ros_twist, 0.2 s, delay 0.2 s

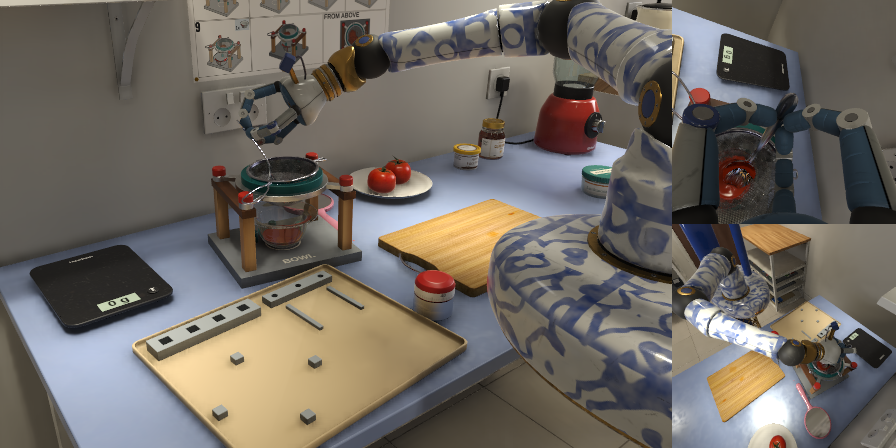R 699 144 230, 34 81 -47, 92 -39 0, 8, tips 0 -16 132, 5 5 132, -10 6 131. Base. Camera -169 693 526, 69 -60 -42, -65 -76 1

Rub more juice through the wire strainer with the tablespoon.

twist: {linear: {x: -0.017, y: -0.037, z: -0.004}, angular: {x: 0.00, y: 0.00, z: 0.00}}
gripper: {position: 0.000}
thumb: {thumb_x: 0.000, thumb_y: 0.000, thumb_z: 0.000}
index: {index_x: 0.000, index_y: 0.000, index_z: 0.000}
middle: {middle_x: 0.000, middle_y: 0.000, middle_z: 0.000}
cmd_vel: {linear: {x: 0.000, y: 0.000}, angular: {z: 0.00}}
